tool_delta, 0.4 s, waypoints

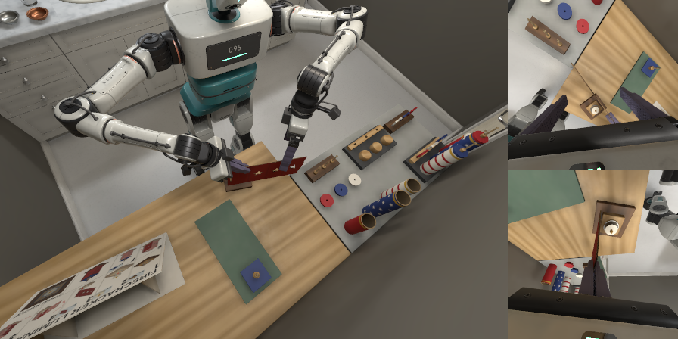R 45 730 332, 63 77 15, -23 0 97, 2. L 174 657 369, -4 97 -22, -21 -23 -95, 128. Base. Camera 1762, 9 91 41, 99 -10 0

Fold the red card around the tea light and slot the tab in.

R500500500500500500498 L515518511515494584500
